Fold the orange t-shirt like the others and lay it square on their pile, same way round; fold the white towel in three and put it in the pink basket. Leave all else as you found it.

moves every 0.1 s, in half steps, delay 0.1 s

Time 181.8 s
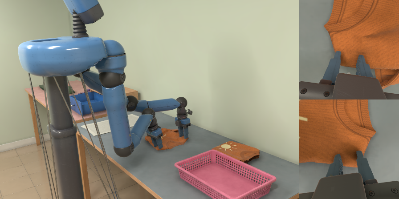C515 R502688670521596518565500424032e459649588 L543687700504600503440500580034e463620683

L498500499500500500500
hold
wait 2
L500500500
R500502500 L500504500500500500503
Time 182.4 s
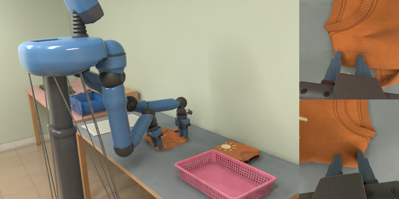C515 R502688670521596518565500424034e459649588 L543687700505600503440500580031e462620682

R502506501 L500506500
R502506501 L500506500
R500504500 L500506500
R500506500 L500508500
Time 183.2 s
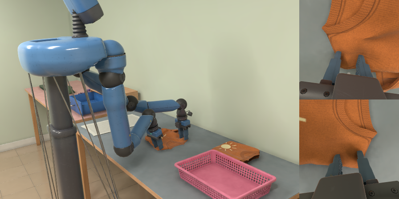C515 R502689671521596518565500424034e459649589 L543689700505600503440500580032e463619683

L500506500
L500506500
L500506500
L500508500
R499506502500500500494 L500508500500500500497
L499508502
R498508503500500500490 L498508503498500499490
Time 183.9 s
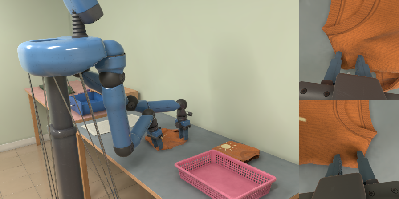C515 R502689671521596518565500424034e459649589 L543689700504600504440500580032e463619682

L498508503
R498506503500500500490 L497510505
R497508505 L498510503499500502497
L497510505499500502492
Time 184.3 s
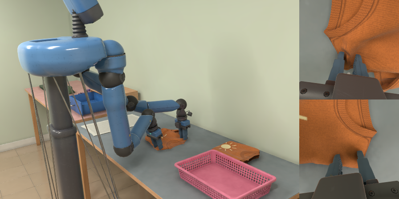C515 R502689671522596518565499424034e459649589 L543690701505600504440500580020e463619683

R498506503 L497508505
R498508503499500502490 L497508505500500500496
R500508504499500502490
R498506503499500502492 L494510506500500500494
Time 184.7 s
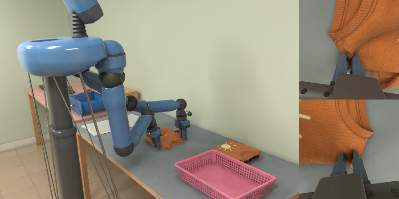C515 R501689672522596518565500424015e459649589 L542689701504600504440500580012e463620683

R496506507500500500493 L492510509500500500494
R495508509500500500495 L493510508
L494510506
hold
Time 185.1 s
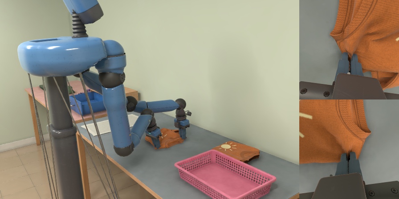C515 R500689673522596518565500424006e459649590 L542689702505600504440500580007e462621683

hold
hold
hold
hold
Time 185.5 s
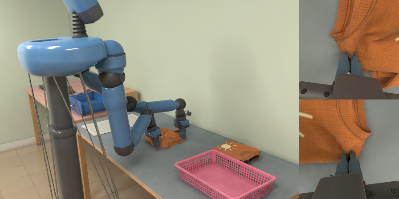C515 R500689673522596518565500424004e459649590 L542689702505600504440500580007e462621683

R500508500
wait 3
R500504500 L498506503
R500494500e499486497 L498494503e499486502
R500476500e499468497 L496478502e499470502
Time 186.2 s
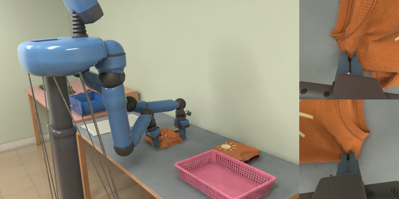C515 R500689673521596518565500424003e459649590 L542689703505600504440500580007e462621683

R500460500e500458500 L497462501e499458502
R500448500e501456503 L498448499e500458500
R500446500e501456503 L500444500e500458500
R498454499e500458500 L500454500e500458500
